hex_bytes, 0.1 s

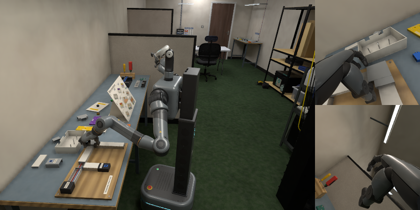R -27 431 2056, -27 48 84, -39 -85 36, 31, tips 17 14 108, 27 79 110, 6 44 75, -13 40 67. L -407 759 1015, -4 98 20, 99 1 16, 32, tips 17 -13 109, 27 -80 110, 6 -44 67, -13 -42 60. Base. Camera 1626, 1 42 91, 100 -2 0

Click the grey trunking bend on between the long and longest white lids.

800800800800800800ADF80080080080080080080080080080080080082880A7E3800800800AB380080080080080080080080181D80180381B800800800
